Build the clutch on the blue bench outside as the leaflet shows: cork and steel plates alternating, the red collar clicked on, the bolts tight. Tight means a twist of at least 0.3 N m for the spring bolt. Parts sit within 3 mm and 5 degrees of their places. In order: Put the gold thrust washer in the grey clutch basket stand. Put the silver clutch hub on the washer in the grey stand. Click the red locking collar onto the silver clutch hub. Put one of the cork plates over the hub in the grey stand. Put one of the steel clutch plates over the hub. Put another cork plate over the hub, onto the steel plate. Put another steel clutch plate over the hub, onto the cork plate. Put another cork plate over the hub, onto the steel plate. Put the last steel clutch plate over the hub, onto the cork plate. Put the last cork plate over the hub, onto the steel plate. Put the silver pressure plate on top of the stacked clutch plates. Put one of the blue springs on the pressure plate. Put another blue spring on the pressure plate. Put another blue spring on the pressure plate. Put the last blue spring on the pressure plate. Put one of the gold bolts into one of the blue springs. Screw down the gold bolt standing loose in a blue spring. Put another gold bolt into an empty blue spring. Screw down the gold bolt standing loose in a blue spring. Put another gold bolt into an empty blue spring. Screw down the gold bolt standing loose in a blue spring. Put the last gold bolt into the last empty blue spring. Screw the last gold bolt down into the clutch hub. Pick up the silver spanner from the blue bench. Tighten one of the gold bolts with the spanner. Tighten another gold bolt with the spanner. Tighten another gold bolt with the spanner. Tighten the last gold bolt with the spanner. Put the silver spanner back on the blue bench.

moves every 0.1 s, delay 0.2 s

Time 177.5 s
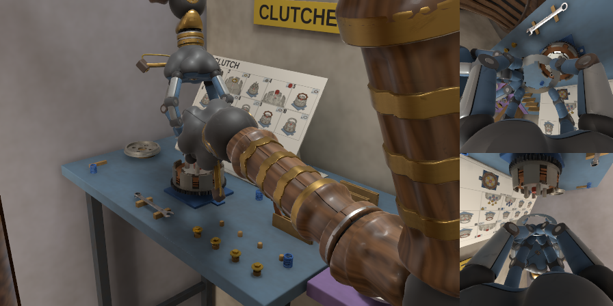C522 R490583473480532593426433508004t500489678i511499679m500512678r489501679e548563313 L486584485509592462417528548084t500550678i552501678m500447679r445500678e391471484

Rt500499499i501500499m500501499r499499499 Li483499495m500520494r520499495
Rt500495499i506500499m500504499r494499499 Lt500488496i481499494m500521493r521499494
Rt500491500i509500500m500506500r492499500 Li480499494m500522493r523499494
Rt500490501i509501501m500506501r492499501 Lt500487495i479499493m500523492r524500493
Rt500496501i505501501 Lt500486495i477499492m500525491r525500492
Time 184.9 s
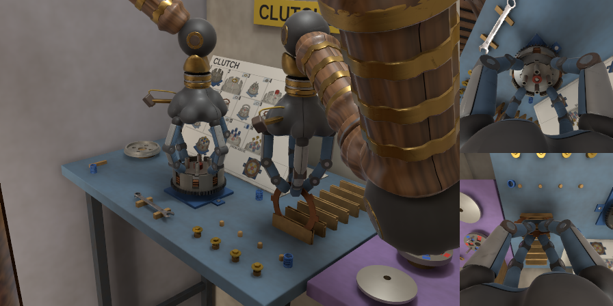C522 R536598445500600499505501600011t500485679i517500679m500516679r485500679e549556346 L486606491499600500434499575080t500552678i546500677m500453677r454500677e405470485

Rt500499499i494500499m501499499 Lt500506502
Rt500514491i482500488m501481487r521499487 Lt500507501i506500501m500489502
Rt500528482i466501473m501465472r539500471 Lt500506501m501491501r496500500
Rt500536473i456501458m501454458r549500456 Lm502493501
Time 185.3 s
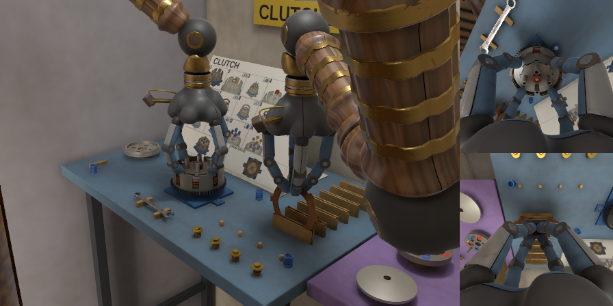C522 R536598445500600499505501600008t500486679i513500680m499513679r485500680e549556346 L486606491499600500434499575088t500555679i555500679m499447678r446501679e405469485

Rt500533475i457501461r547499458 L500499499m502495501
R500494499i458500461 L500493499r498499501
R500487499 L500486498m502499501
R500479498 L500476499t500499500m501502500r500499500
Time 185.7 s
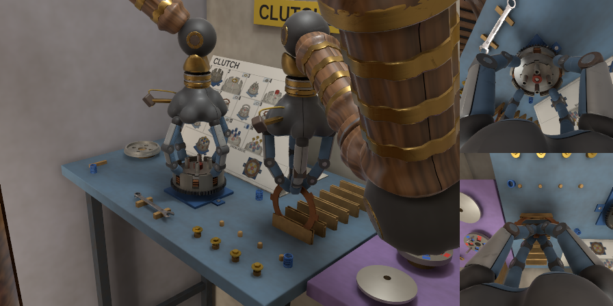C522 R536598445500600499505501600001t500491677i510500677m499511678r489502678e549556346 L486606491499600500433500575099t500559679i556500679m499440679r443501678e405469485

R499476499501499500500 L500468499499499500500t500498500m500504500r501500500
R493479501506496499500 L500460499493494499500t500497500m499504499e488483500
R486485504511492497500e499502492 L501455499486489499500e484488500
R477492507518487495500e493513482 L500454500483486498500e481495499
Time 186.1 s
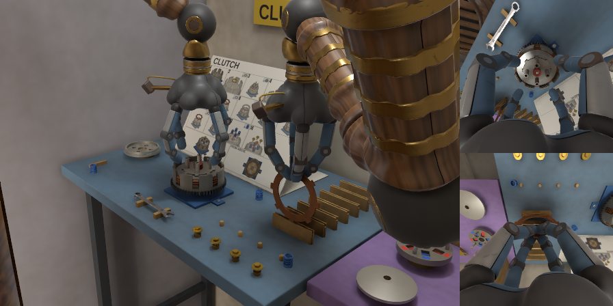C522 R535590446501600501504499600001t500491677i510500677m499511678r489502678e550554347 L486594491500600498432501573097t500558679i556500679m501442680r443500679e400461486

R471496509522483493500e495511487 L500458499481486498500e481503498
R470495510523483493500e478518467 L500467500485489498500
R473497509523484494500e465521461 L500481499491493499500
R476498507520486495500e466518463 L501490498495497500500
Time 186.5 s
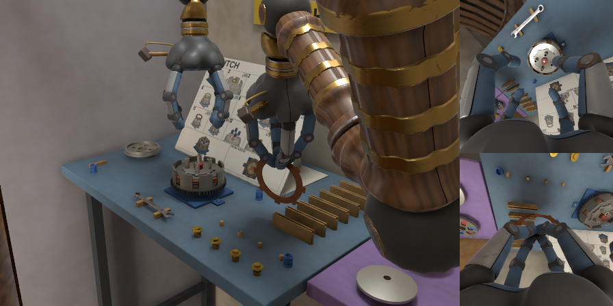C522 R525586451507596529482473595001t500491677i510500677m499511678r489502678e545561336 L486576490505597475419519556094t500556679i556500679m500443679r443500679e392459485

R481497507517488495500t499531476r546497458e480511471 L501495499
R483498507516490496500e501503477 L502499499499500500500
R484498506515490496500e517498481 L501500499
R481499507517488495500e524495481
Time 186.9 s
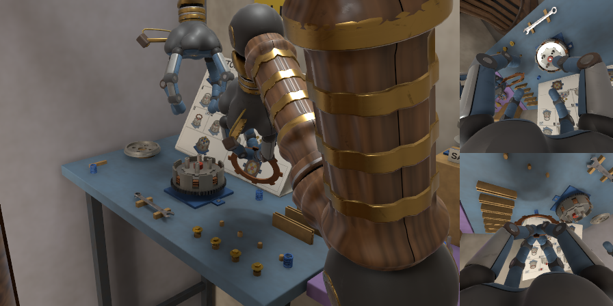C522 R515584456506583555461451578001t500490677i510500677m499511678r489502678e536566323 L486572490506595469417522551094t500556679i556500679m500443679r443500679e392459485

R475498509521485494500
R471498510524482494500
R470498511525481493500
R471499513524482493500
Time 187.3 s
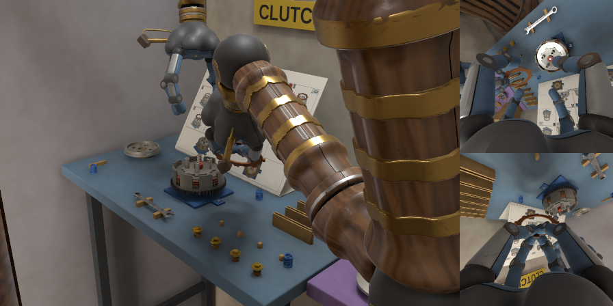C522 R505583462499564577443437552001t500490677i510500677m499511678r489502678e548562314 L486572490506595468417523551094t500556679i556500679m500443679r443500679e391460485

R474501516522484495500t499531477i458501462r546497458
R481502516516487496500
R489503514509493498500
R496502510t499531476r546496458
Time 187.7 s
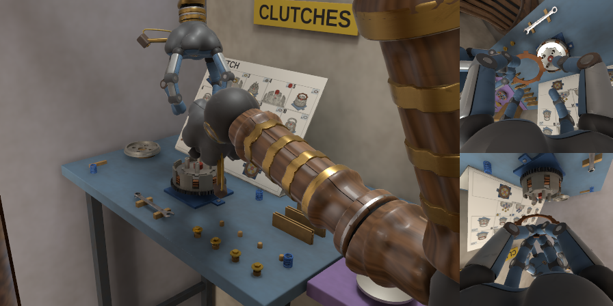C522 R492582469483537591427433514001t500490677i510500677m499511678r489502678e553560313 L486572490506595468417523551094t500556679i556500679m500443679r443500679e391460485

hold
hold
Rt499531476
Rt499531476i458502462
